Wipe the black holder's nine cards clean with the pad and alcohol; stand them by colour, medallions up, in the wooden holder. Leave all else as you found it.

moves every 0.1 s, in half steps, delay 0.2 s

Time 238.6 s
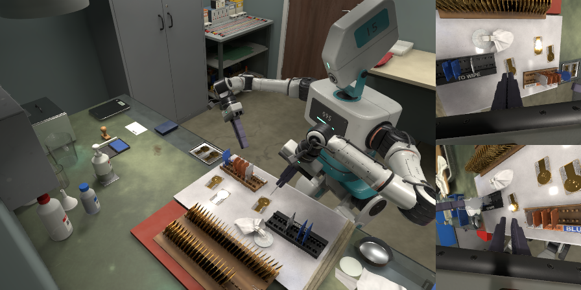C537 R521687489533570436478571567013e529665594 L545688438468591528431458559001e622650376

R501470480458522458500 L465476549560500525500
R498468482456522459500 L466474547560500525500
R494470484459522460500 L465474545559500523500
R494476487466518467500 L468472545559500523500
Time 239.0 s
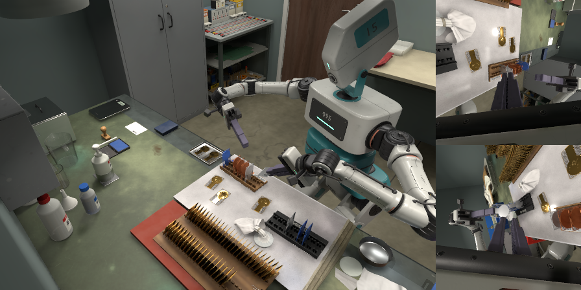C537 R521681484536533413515590541016e536676602 L538683449454562564442425531001e632662373

R496482491475512476500 L469472540559498523500
R499490496487506487500e513526501 L474478529547498520500
L480484520533498514500
L491490511517500508500
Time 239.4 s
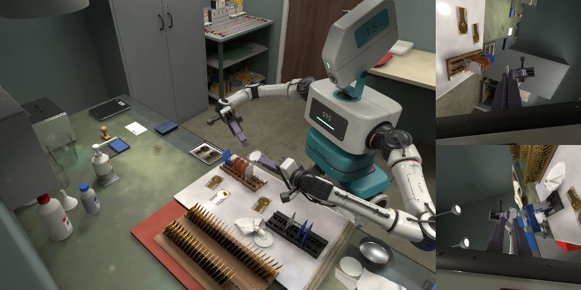C537 R520676482530505405539591517016e542685607 L531678458446521582456410494001e635675374

L498498504507500503500
hold
L501500502
hold
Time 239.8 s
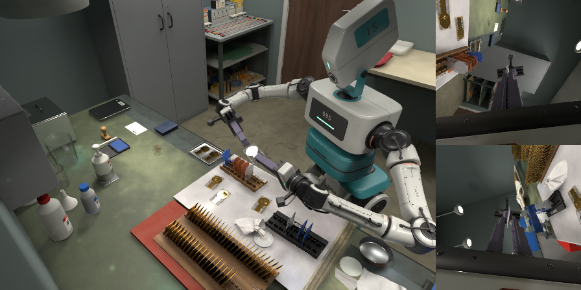C537 R520676482529504405539591516016e543686606 L529676460445508583461409483001e635683376

hold
R504500488
R509500475e493516483
R516500463e491522475 Le501492497
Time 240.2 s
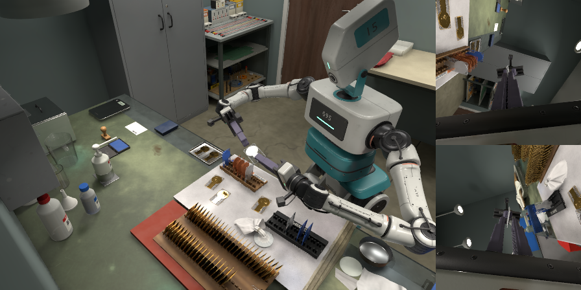C537 R520676481529504405539591516016e543686606 L529676460445508583461409483001e635683376

R519500456
R517498460
R512500471
R506500484
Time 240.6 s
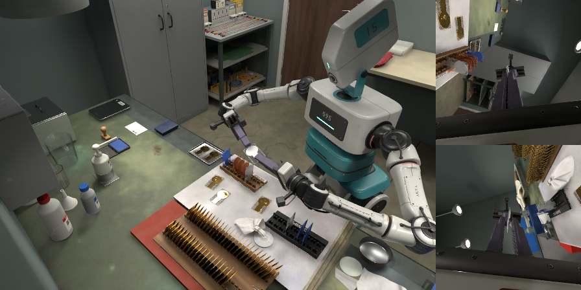C537 R523676473530504405539591516016e540690601 L529676460445509583461409483001e635682375

hold
hold
R501500502500500500484
hold
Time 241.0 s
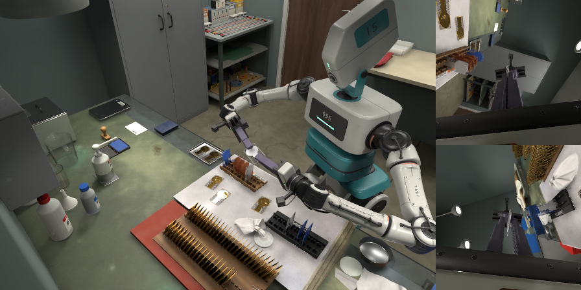C537 R525676470530504405539591516016e539690599 L529676460445509583461409484001e635682375

hold
hold
hold
hold
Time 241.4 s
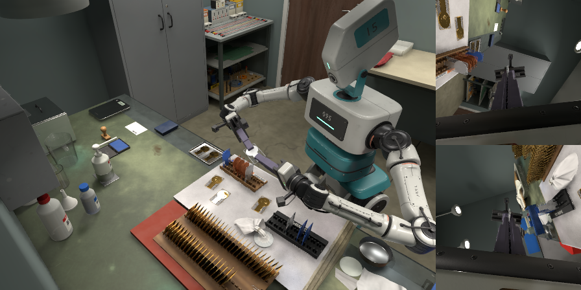C537 R525676470530504405539591516001e539690599 L529676460445508583461409483001e635682375

L500500500499500498515
hold
L500502500500500500500
hold
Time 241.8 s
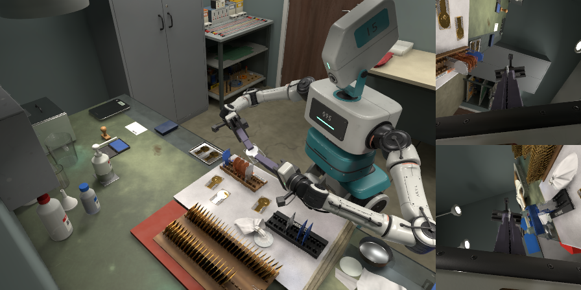C537 R525676470530504405539591516001e539690599 L529676460445509583461409484001e635682375

hold
hold
L505498489
L514498467
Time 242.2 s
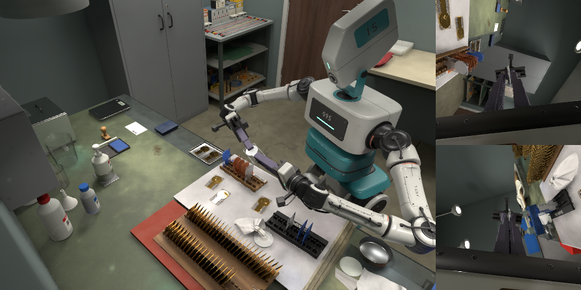C537 R525676470530504405539591516001e539690599 L529676460445509583461409484016e635682375

L522504447494500499500
L528512438486500493500
R501502502505498504500 L527520446471502488500
R505508504513494513500 L523530466455502482500
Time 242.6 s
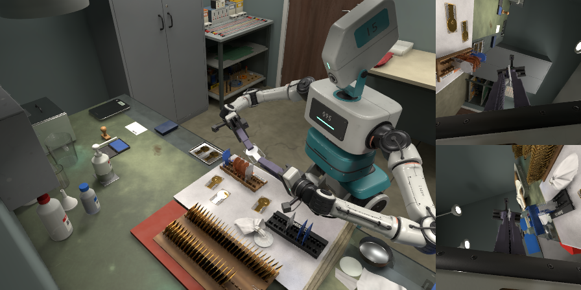C537 R525676470530504405539591516001e539690599 L533677451445512583460409486016e640681375

R507514507524488525500 L521538477444500477500
R512520511535480534500 L519540478438500476500
R513524516541478540500 L517540475438500476500
R511526517542478542500 L517538472440500475500
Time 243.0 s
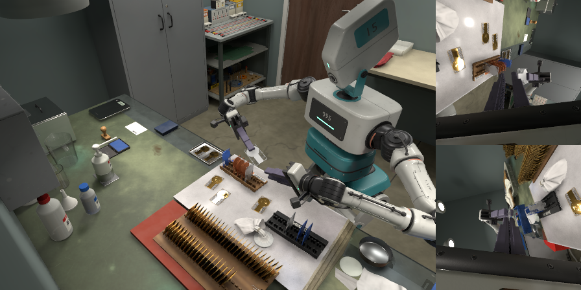C537 R526678471534521409525592531001e536686598 L538683444450547572448417518016e642671372

R508524519542478542500 L518530476447500478500
R506522520543478543500 L514522481458500484500e452466508
R507522522543478543500 L508514487472500490500
R507520522542478542500
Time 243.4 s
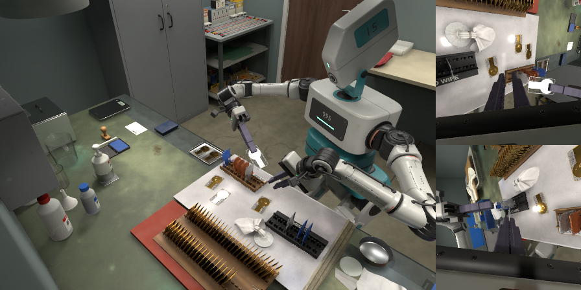C537 R528683475536560428489579560001e529673590 L541691438461580545435441549016e631662373

R504520521542478542500 L502502499
R503518519542478542500e487434441
R503514522542478542500e492434438
R501512523542478542500
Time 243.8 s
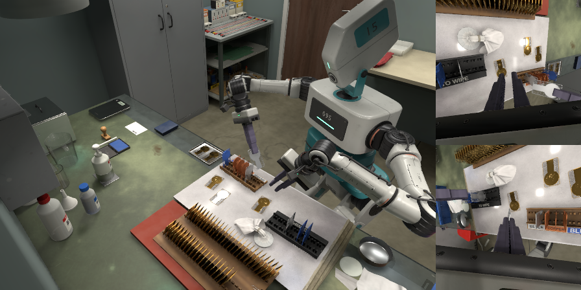C537 R530688480521588458456547576001e524660579 L542692437463585538434448553016e627659374

R502510521537480538500
R500508514529484529500
R499504510518490517500
hold
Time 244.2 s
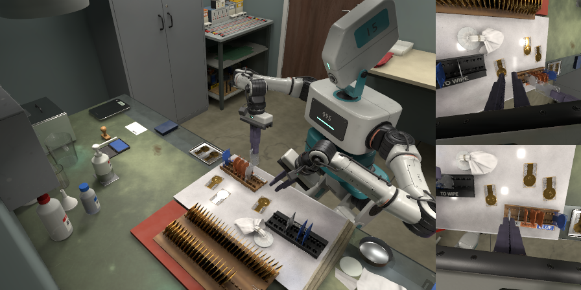C537 R530691485497599487435508576001e523647565 L542692437463585538434448553016e627660374

R500502500501500502500
hold
hold
hold
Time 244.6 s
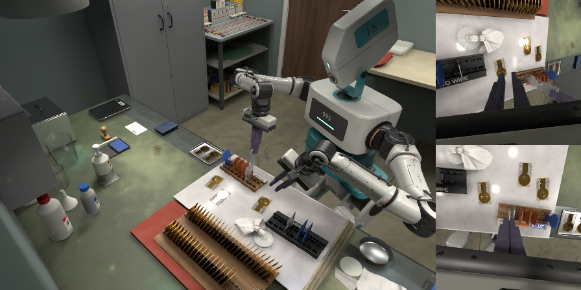C537 R530691485492599493433500574001e523645561 L542692437463585538434447553016e627660374

R501518502 L509510489489500495500
R501542502 L521522477477500491500
R501568502 L530534466467500486500
R502580499 L539540455457500483500
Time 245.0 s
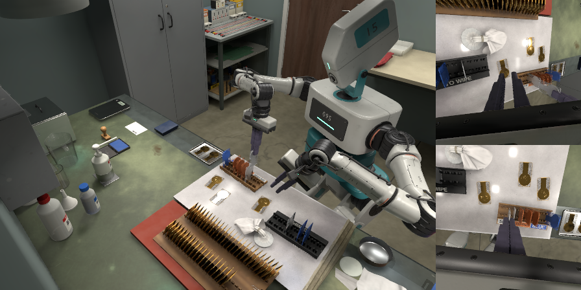C537 R530694486492599493433500574001e523646562 L544693435465588533432452556016e627659374

R502574499 L544544451452500482500e475476509
R500556500 L542540451453500480500
R500542500 L534530458463500484500
R500534500 L526522471473500489500
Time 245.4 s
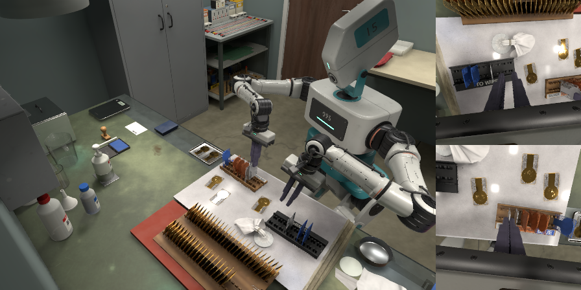C537 R530710486492599493433500574001e522654563 L552702426477597503428481567016e623656375

R500522500 L514512486485500496500
R500516500
R500508500
hold
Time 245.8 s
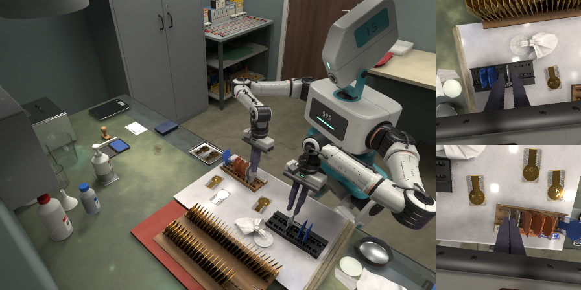C537 R530716486492599493433500575001e522658564 L557706420483598486427497569016e619654376

hold
R500500500500500500512
hold
hold
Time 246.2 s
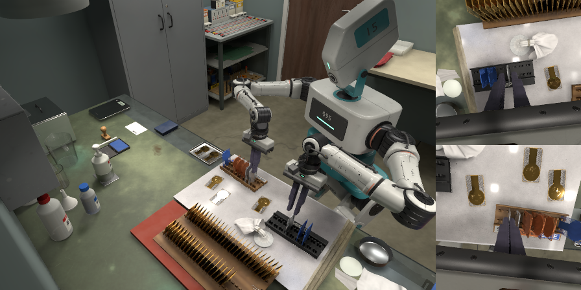C537 R530717486492599493433500575001e522659564 L557706421484598487427497569016e619654376

hold
hold
hold
hold
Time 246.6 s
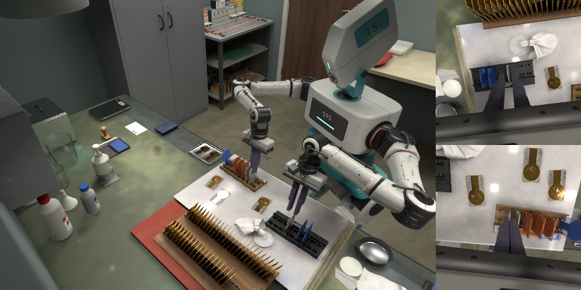C537 R530717486492599493433500575001e522659564 L557706421484598487427497569016e619654376

hold
R500496500
R500480500 L501510497
R500458500 L502520496
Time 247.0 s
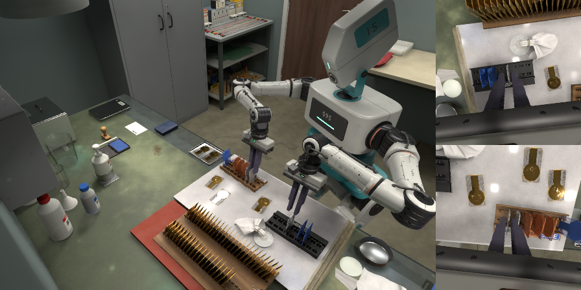C537 R530717486492599493433500575013e522659564 L557706421484598487427497569016e619654376

R502434499e502462496 L503534498
R500418500e504454495 L500544500
R500426500e504462492 L498540501
R500448500e504472495 L496528505
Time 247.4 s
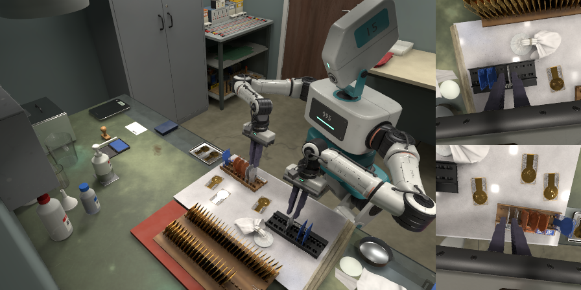C537 R530706486492599493433500574013e522654563 L557712420484598487427497569016e620656376

R500474500 L498516504
R500492500
hold
L500500500500500500484
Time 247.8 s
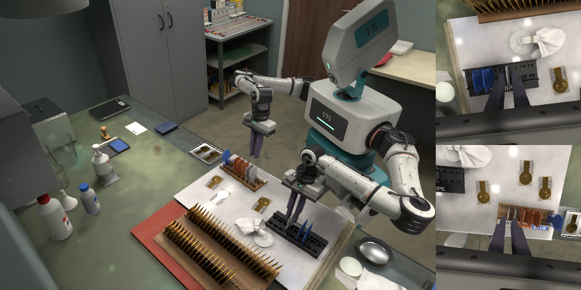C537 R530696486492599493433500574013e523647562 L557717421484598487427497569016e620659376

hold
hold
hold
hold
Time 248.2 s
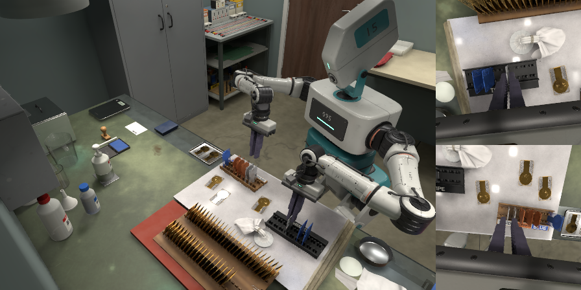C537 R530696486492599493433500574013e523647562 L557717421484598487427497569002e620659376

hold
hold
L500486500
R500500500499500498500 L500468500
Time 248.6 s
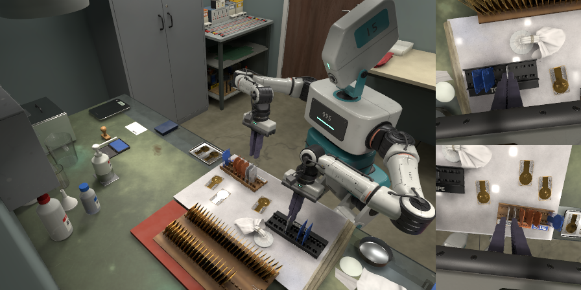C537 R530696486492599493433500574013e523647562 L557717421484598487427497569001e620659376

R499496498491504489500 L501440502499500498500
R496492498481510482500 L504418502
R495488496470516469500 L503406508e490456507
R496482493462520461500 L499410513506500501500e497444509
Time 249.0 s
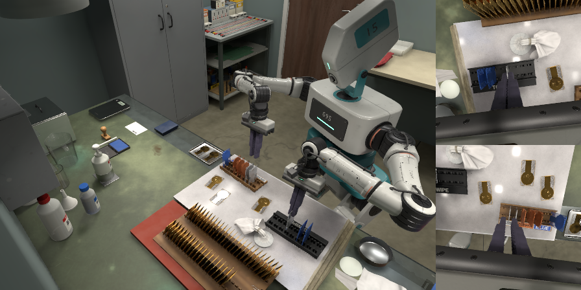C537 R530696485497599488435507576013e523648564 L557708421484598486427498569001e619656376

R492478491458522458500 L486436529523500506500e516464499
R492476491458522458500 L471462543540500514500e531498489
R492476491458522458500 L462478551552498521500e541524482
R488474493458522458500 L458484556559500523500e547538481
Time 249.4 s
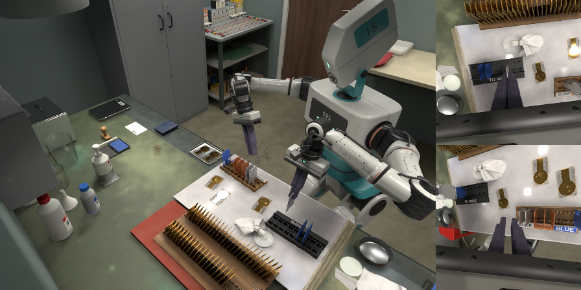C537 R528692484521589459455546577013e524658578 L555691426481598498428487568001e619647377

R487472494458522458500 L457482558560500525500
R488472493458522458503 L458480556560500525500
R487472494457522457500 L461480557559500523500
R483470497457522457500 L460478555559498523500
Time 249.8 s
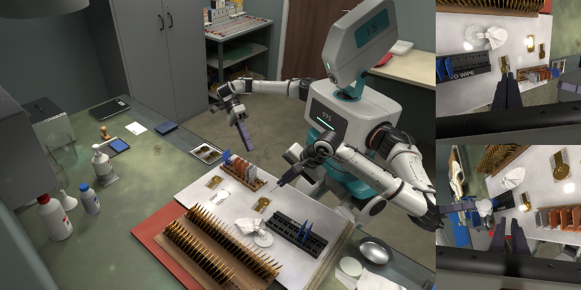C537 R526686482535562430487578562013e529669593 L546687438464585539433448553001e628654374

R482468498458522458500 L459476554560498525500
R482470498459522460500 L459474551560500525500
R483476499466518467500 L461472550560500525500
R487482502476512475500 L463470546557500525500
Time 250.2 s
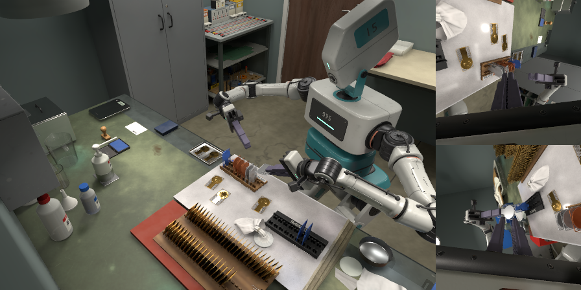C537 R522679482535523409523592533016e537680603 L537682450451552570445419522001e635665372

R493490500487506487500e514524503 L470476534547498520500
Re506514498 L477484523533498514500
R502500499500500500500 L489492512519500507500
hold
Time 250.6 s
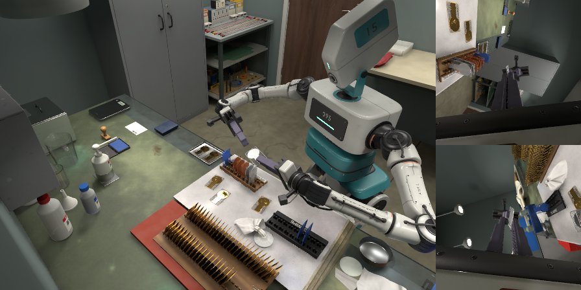C537 R520676482530504405539591516016e543687606 L530677459445514583459409488001e635679374

hold
L501500502
hold
hold
